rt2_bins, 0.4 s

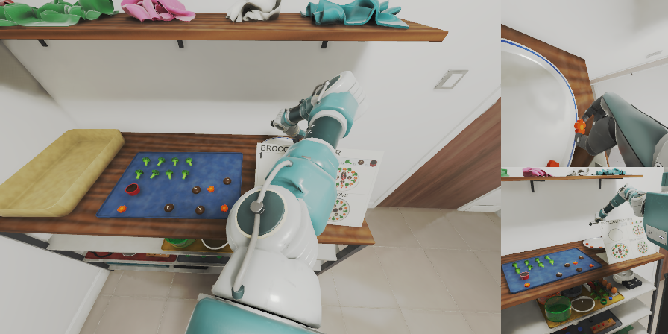R -38 -742 66, -30 28 -91, -68 -74 0, 13, tips 15 27 124, 15 66 125, 7 44 66, -10 42 59, -22 41 53. Base. Head -76 48. Camera 67 -83 641, 16 -65 -75, -97 -24 0

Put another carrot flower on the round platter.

0 124 127 98 128 128 129 255 128 129 128 128 128 128 128 128 128 128 128 128 128 128 128 128 128 128 128 128
